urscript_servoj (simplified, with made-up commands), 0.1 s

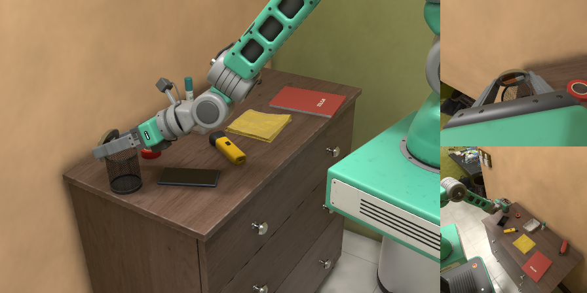R joints -22 21 55 73 -13 -34 1, 657 310 816, 76 51 -41, 46 -86 -22, 77. Torso joints 486. Camera -249 813 1396, 64 -58 -51, -69 -72 -4
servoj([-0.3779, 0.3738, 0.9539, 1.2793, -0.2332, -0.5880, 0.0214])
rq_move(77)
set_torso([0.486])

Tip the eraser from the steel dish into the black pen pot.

servoj([-0.3802, 0.3864, 0.9522, 1.2726, -0.2272, -0.5757, 0.0251])
rq_move(100)
